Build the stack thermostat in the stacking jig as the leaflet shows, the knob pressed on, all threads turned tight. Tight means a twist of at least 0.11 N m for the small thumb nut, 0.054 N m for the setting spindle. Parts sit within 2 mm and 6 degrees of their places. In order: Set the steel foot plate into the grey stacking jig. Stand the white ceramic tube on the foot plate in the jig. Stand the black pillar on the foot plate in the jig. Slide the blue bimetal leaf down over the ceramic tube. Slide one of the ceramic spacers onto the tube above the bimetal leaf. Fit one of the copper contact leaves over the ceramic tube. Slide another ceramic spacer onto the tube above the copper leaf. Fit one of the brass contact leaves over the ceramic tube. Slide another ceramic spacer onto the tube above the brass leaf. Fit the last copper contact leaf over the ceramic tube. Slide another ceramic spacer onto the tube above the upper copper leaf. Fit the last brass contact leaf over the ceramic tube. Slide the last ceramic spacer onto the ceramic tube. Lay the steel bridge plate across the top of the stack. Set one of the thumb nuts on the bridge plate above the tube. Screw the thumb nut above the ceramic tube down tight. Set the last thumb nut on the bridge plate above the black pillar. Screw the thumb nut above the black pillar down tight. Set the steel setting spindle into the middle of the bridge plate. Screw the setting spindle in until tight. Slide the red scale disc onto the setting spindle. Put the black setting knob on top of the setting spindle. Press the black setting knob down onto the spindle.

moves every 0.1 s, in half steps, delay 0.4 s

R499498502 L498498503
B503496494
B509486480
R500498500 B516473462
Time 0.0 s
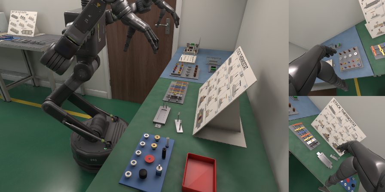C530 R494549426500600500600500497096t515488623i521606624m504606625r487607622l472604602e417555412 L532544539500600500400500503096t515512623i521394624m504394625r487393622l472396602e494521615

B522462446
B526456438
B526456438
B523462447
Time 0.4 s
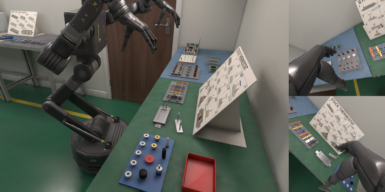C530 R490548418500600499600500491096t515488623i521606624m504606625r487607622l472604602e413555406 L534544530500600499400500509096t515512623i521394624m504394625r487393622l472396602e501521605

B516473462
B508487480
hold
L498496513
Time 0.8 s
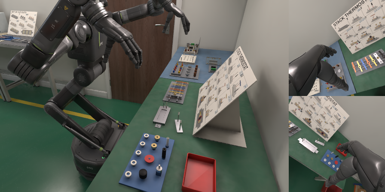C530 R477550384500600501597501474096t515488623i521606624m504606625r487607622l472604602e398555389 L538545486500600501403499526096t515512623i521394624m504394625r487393622l472396602e518521570

hold
hold
hold
hold
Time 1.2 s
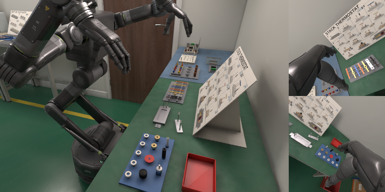C530 R472549382500600500596500471096t515488623i521606624m504606625r487607622l472604602e394555386 L537544482500600500404500529096t515512623i521394624m504394625r487393622l472396602e521521564

hold
hold
hold
hold
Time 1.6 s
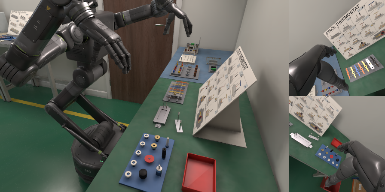C530 R472550380500600501596500471096t515488623i521606624m504606625r487607622l472604602e394555386 L538544480500600501404500529096t515512623i521394624m504394625r487393622l472396602e520521563

hold
L499498502i499500500m500504500
Li498500500m500524497r500516501l500505502
Li496500500m501550480r500543492l502529507
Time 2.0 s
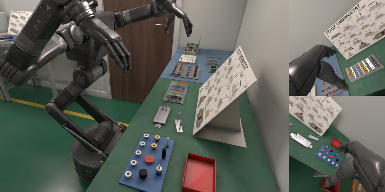C530 R472549381500600500596500471096t515488623i521606624m504606625r487607622l472604602e394555386 L538544481500600500404500529096t515512623i521394624m504394625r487393622l472396602e520521563

Li495500500m502553456r502561465l506557491
Lm501532458r503546448l507557463
Lm501510476l504530455
Lm501502493r501503482l500506469
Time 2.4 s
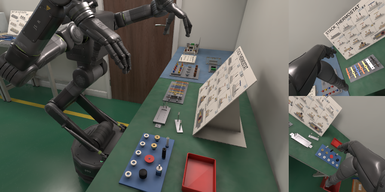C530 R472549380500600500596500471096t515488623i521606624m504606625r487607622l472604602e394555386 L538544480500600500404500529088t515512623i519395624m504424620r487415621l472407607e520521563

Lm501501495l500500491
Lr500499496l501499496
Ri499500500m500496500 Lm500500497
Ri497500500m500476497r500484501l500495502 Lr500500498l501500498
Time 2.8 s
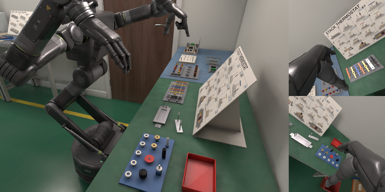C530 R472549380500600500596500471096t515488623i521606624m504606625r487607622l472604602e394555386 L538544480500600500404500529071t515512623i515396624m506456578r490461570l478462564e520521563

Ri496500500m501450480r500456492l502471507 Lr500500499l500500499
Ri496500500m502447456r502439465l506443491
Ri497500500m502468458r503455448l507443463
Rm501489476l504470455
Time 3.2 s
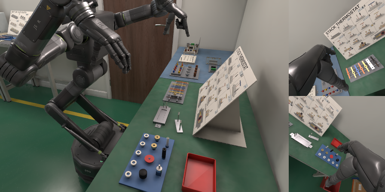C530 R472549380500600500596500471096t515488623i520606624m504597625r488602622l472603603e394555386 L538544480500600500404500529071t515512623i515396624m506456574r490460566l479461560e520521563

Rl500494469
Rm500499495l500500491
R500498503t500501501i500498501r500501496l501501496 Lt500498501i500502501
R508504506500504500500t500507501i500493501 L494504501497500500500t500493501i500507501
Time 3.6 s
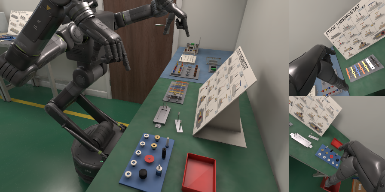C530 R472549380500600500596500471072t515488623i516605624m506544579r490540573l479538572e394555386 L538544480500600500404500529071t515512623i515396624m506456574r490460566l479461559e520521563

R519514508500508500500t500512501i500488501 L490512497495502504500t500488501i500512501
R539532514500518500500t500514501i500488500r500500499l500500499 L477530494487504508500t500487501i500512500
R563548518500528500500i500496500 L468546489479506512500i500511500
R575560522500540500500i500497500e475378504 L462558485472508515500i500511500
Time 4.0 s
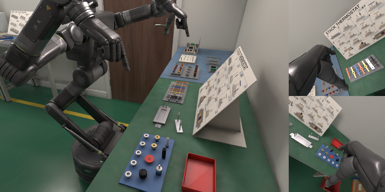C530 R473550381500600500596500471068t515489623i515601625m506543575r490540567l479539560e394555386 L537544480500600500404500529067t515510624i515400625m506456574r490460566l479461559e521521563

R577562523498546499500t500497499i500496500e492328514 L462562485467510518500t500496498i500511500
R578564525498550499500t500509501i500483500m500500498r500500498l500500499e535318523 L459564485463512520500t500491500i500511500
R585566526498554499500t500504500i500497500m500500499r500500499l501500500e586340528 L459566485462512522500t500489500i500506500
R587568526500556497500t500501499i500505500m500500501r500500501l500500501 L457566484459512522500t500489500i500506500
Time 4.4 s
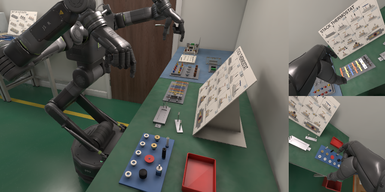C530 R483558383499600501589501455048t515504625i515590626m506543575r490540566l479539559e391543386 L532552477493599488405497532045t515497625i515416626m506456574r490460566l479461559e523529566

R588568524500558497500m500500501r500500501l500500501 L458566482458514524500t500491500
R587568526500558497500 L460566484457514526500t500500499i500504499
R586566525500558497500 L462564485458514524500t501487497i502517496m500500498r500499498l500500499
R587570526500558497500e660510539 L459564485456512523500t500497500i499500500m500500501r500499500l500500501e473600545
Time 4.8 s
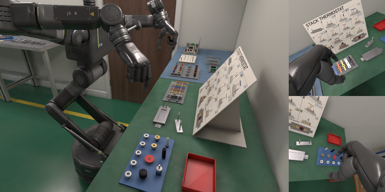C530 R498571387499600500569501427042t515507625i515584626m506543574r490540566l479539559e404511391 L524565473478592466409493541029t515485625i515426626m506456574r490460566l479461559e524546574

R590572526500558497500e651550533 L457564484456512523500t499497501i499495501m500500501r500500501l500500501
R589574527500556500500e644568537 L456568483458514524500
R585570526500548500500e629568546 L457568481458514524500
R573560525498538499500e599580534 L455570480458512524500
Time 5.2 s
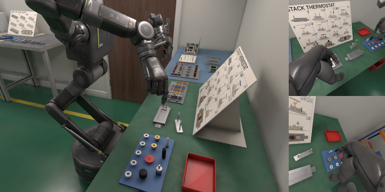C530 R513583390499600500541500409046t515505624i515588626m506543574r490540566l479539560e427503397 L517575469462577448414492550015t516477623i516438624m506456573r490460565l479461559e522561580

R550542519500524497500e559578513 L452576478456512523500
R524524508500514497500e529556501 L450576477459512522500
Re510526497 L452572475464512519500
L461556479472508515500
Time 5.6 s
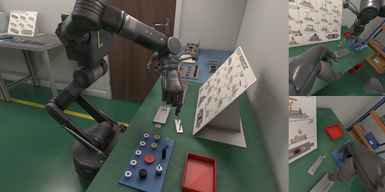C530 R530597395499600500507500400046t515505624i515588626m506543574r490540566l479539560e455513405 L508587465447553434420493559019t515477625i515429625m506456574r490460566l479461560e515580587

R499496502 L475540487483504510500
L485524494491502506500
L494510498496500502500
hold
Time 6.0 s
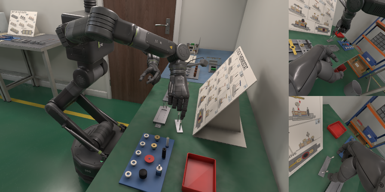C530 R535602396500600500498500400046t515505624i515588626m506543574r490540566l479539560e463525406 L498602459435526429426499567019t515477625i515429625m506456574r490460566l479461560e506594589

hold
hold
hold
hold
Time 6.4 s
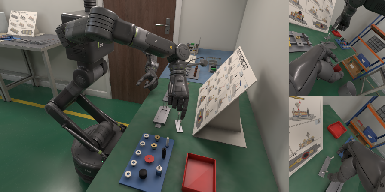C530 R535602397500600500499500400046t515505624i515588626m506543574r490540566l479539560e463525406 L496605458434521428426500568019t515477625i515429625m506456574r490460566l479461560e507594588

L498496503
L496494505
hold
hold
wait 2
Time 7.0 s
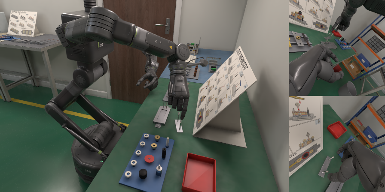C530 R535602396500600500499500400046t515505624i515588626m506543574r490540566l479539560e463525406 L496605459434521428426500568019t515477625i515429625m506456574r490460566l479461560e507594588

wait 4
R498496503
R498494503
hold
hold
hold
R489488502500496500500
R476474502500490500500
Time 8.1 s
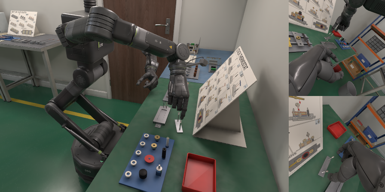C530 R535601397500600500499500400046t515505624i515588626m506543574r490540566l479539560e463524406 L496605459434521428426500568019t515477625i515429625m506456574r490460566l479461560e506594588

R453450500500478500500
R431432500500466500500
R412424498500454500500
R401426500500444500500
R397434500502442501500
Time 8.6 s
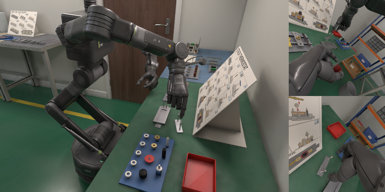C530 R532599397500600500503500400046t515505624i515588626m506543574r490540566l479539560e457521403 L496605459434521428426500568019t515477625i515429625m506456574r490460566l479461560e506594588

R394436500500442503500
R396440501500446503500
R403442501500452500500
R426456503500468500500
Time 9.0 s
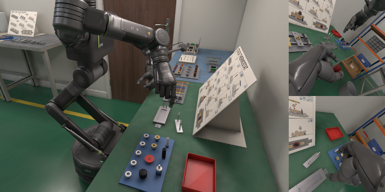C530 R516585396501600500534500406046t515505624i515588626m506543574r490540566l479539560e431516392 L496605459434521428426500568019t515477625i515429625m506456574r490460566l479461560e506594588

R452470502499482502500
R477484501499492502500
L502498501
R499498502
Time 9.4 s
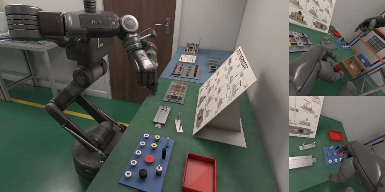C530 R499575396500600500561500420046t515505624i515588626m506543574r490540566l479539560e409523387 L495605459434521428426500568019t515477625i515429625m506456574r490460566l479461560e507594588

hold
hold
hold
R499498502
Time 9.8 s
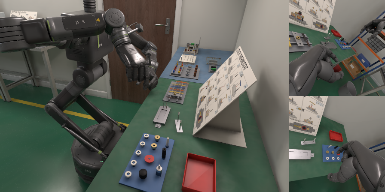C530 R493572396500600500567500426046t515505624i515588626m506543574r490540566l479539560e401529386 L496605459434521428426500568019t515477625i515429625m506456574r490460566l479461560e506594588

R497498498500502500500
R495498494502504501500
R490498490502506501500
R489500487501508498500
R486500485501510498500e483508500
R483500483501510498500e482506502
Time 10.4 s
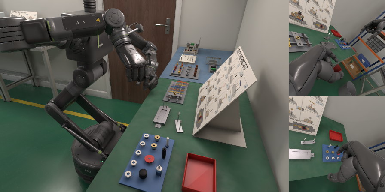C530 R492572396500600500567500426046t515505624i515588626m506543574r490540566l479539560e401529386 L495605458434521428426500568019t515477625i515429625m506456574r490460566l479461560e506594588

R481500482503512500500e482506502
R481504479503512500500e482510502
R481506479504514498500e482514502
R480508480506514499500e480520500
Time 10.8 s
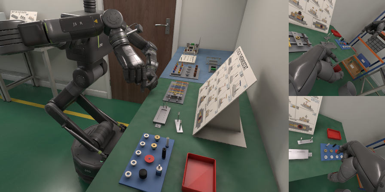C530 R490572393501600501563501422046t515505624i515588626m506543574r490540566l479539560e399531386 L495605458434521428426500568019t515477625i515429625m506456574r490460566l479461560e506594588

R478510482506516499500e483524500
R478514482507516500500e484522501
R482516484508516499500e484524501
R485518487510514497500e486526502
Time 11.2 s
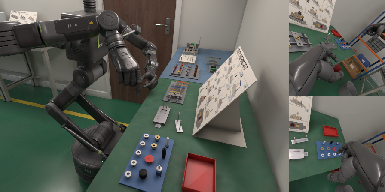C530 R486573388502600504556502417046t515505624i515588626m506543574r490540566l479539560e395533386 L495605458434521428426500568019t515477625i515429625m506456574r490460566l479461560e506594588

R489520492510514497500e490530500 Le501498498
R492522497510512497500e498532499
R496524502510512500500e501534498 L500500503e500504500
R501522506510510500500e504532498 Le498502499
